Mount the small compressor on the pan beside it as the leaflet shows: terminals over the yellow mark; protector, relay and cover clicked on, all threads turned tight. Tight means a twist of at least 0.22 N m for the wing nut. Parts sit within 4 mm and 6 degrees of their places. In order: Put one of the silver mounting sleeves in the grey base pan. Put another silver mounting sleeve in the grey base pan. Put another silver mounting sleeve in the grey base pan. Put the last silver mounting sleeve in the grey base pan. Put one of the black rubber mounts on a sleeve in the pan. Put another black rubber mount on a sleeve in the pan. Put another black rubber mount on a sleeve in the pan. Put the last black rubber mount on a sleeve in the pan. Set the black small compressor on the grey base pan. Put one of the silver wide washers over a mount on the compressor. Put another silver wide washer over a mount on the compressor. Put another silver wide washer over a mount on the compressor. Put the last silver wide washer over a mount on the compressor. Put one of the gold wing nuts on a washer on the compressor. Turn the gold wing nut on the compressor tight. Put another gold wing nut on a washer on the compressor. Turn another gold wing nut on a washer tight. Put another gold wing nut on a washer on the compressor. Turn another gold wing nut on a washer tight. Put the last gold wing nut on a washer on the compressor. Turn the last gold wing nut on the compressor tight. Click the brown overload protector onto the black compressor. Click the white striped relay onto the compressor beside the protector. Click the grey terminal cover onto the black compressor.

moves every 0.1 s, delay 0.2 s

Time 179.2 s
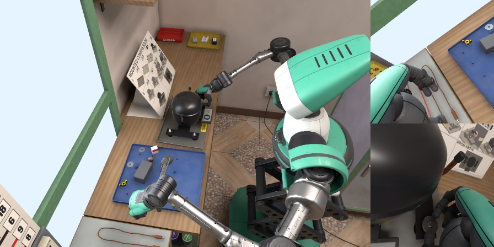C547 R524753518498600495421501561013t517527607i518565608m506545564r490542557l478541552e619690548 L476714353523597508595480477040t515481624i524426625m507426625r490460566l479461560e560687306

Lt500527500i495477500m499529460
Lt500524498i494478497m501521455
Li495487497m501508471
Lm501502490
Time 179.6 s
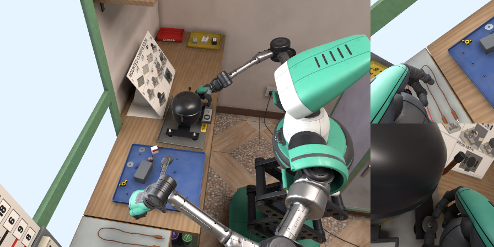C547 R524753518498600495421501561013t517527607i518565608m506545564r490542557l478541552e619690548 L476714353523597508595480477055t515497626i520407627m505448605r490460566l479461560e560687306

Lm500500496
hold
hold
hold
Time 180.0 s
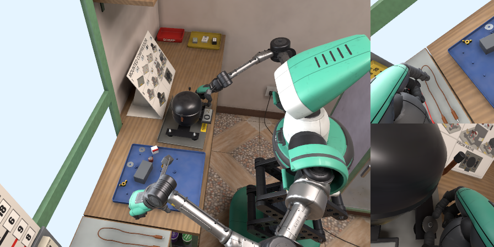C547 R524753518498600495421501561013t517527607i518565608m506545564r490542557l478541552e619690548 L476714353523597508595480477071t515512623i516394624m506457576r490460566l479461560e560687306

hold
R500500500 L500500503t500498501i499504501
R500502500t500502499i500498499 L499503516499497501500t500489502i499511502
R500505500t500499500i500501500 L498508532499494502500t501484501i500516501
R500506500 L497512547499491503500t500488501i500514501
R500506500t500498500i500502500 L496514554498489504500t500492500i500511500
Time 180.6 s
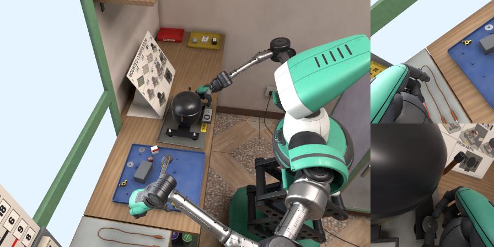C547 R524753518498600495421501561013t517527607i518565608m506545564r490542557l478541552e619690548 L476714355522597508595480478067t515510624i515399625m506456574r490460566l479461560e559688306

Rt499495500i499506500m500499503r500500502l500500502 L496515557498488504500t500498499i500505500
Rt499493500i499508500m500500506l500500503 L496515558498489503500t500499498i500504500e474501526
Rm500500506r500498506l500499503 L496516557498489503500t500494499i500502500e472500532
Rm500500506 L495517557498488504500t501492500i501511499m500500499r500500499l500500499e472501536
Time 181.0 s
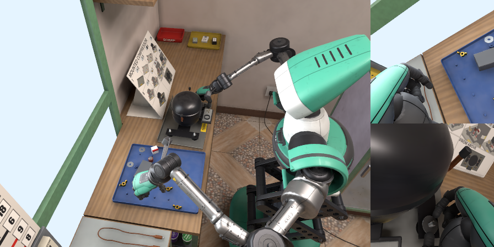C547 R524755518498600495421501561016t517525607i517568608m506544565r490542558l478541553e618691548 L474720375517598509598484493045t515496625i515415625m506456574r490460566l479461560e551689313

Rm500499504r499500504l500500502 L496518557498488504500t500500499i500501500m501500500r500500501l500500499
Rr500500502l500500502 L496520556497489504500t500498500l500499500
Rm500500502r500500502 L496521555497489503500m500500501r500500501l500500501
Rl500500502 L496523555497488503500t500498500
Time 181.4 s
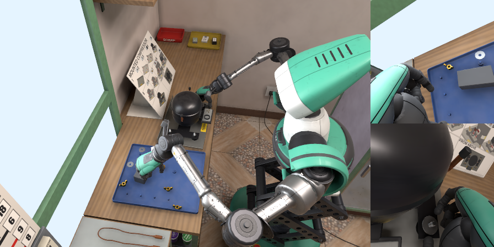C547 R524755518498600495421501561025t516519607i517574608m506544573r490540563l478540556e618690548 L472726398511599508599488509036t515490625i515422625m506456574r490460565l479461559e540690327

Rr500500502l501500501 L496524554497488503500e483505556
R500498501r500500501l501500501 L496524554497489504500e487504559
R500487502500498500500 L496524553497489504500e492505562
R499473505500496500500l500499501 L496524553497489503500e498508565
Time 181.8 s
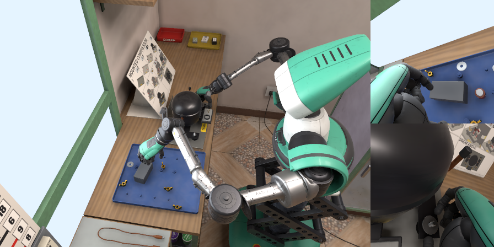C547 R524755518498600495421501561025t516519607i517574608m506544574r490540566l478540558e618690548 L470736420506600505596493525038t515490624i515417625m506456574r490460567l479461560e531693348

R497461511501492500500 L497521547497490503500e503507563
R495455518501488500500 L497518539498491503500e507506555
R494452522501485500500 L499511523
R494452523501485499500 L499504509500498501500
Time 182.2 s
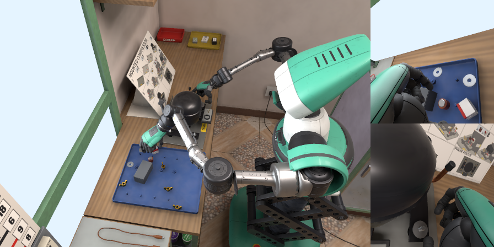C547 R524748519498600495419501559025t516519607i517574608m506544574r490540566l479539559e621689548 L468744439502600502592497538038t515490624i515417625m506456575r490460567l479461560e530695373

R493452523501485499500
R493452523501484500500
R493453524501484500500
R494455525502485500500
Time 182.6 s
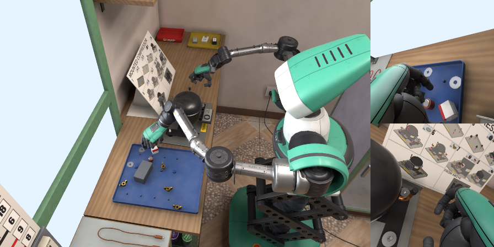C547 R521727529500600497408501539025t516519607i517574608m506544574r490540566l478539559e625688548 L468748447500600500590500544038t515490624i515417625m506456575r490460567l479461560e531696382

R494460522502486500500
R495467517501488500500
R497480510
hold
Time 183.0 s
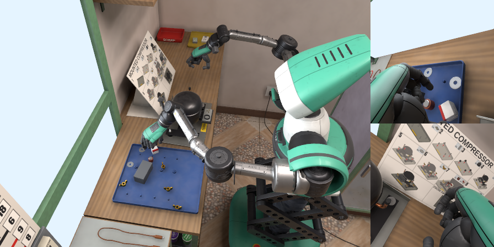C547 R519711538500600499402500521025t516519607i517574608m506544574r490540566l478539559e623687548 L467748447500600500590500544038t515490624i515417625m506456575r490460567l479461560e531696382

R501499500
hold
hold
hold
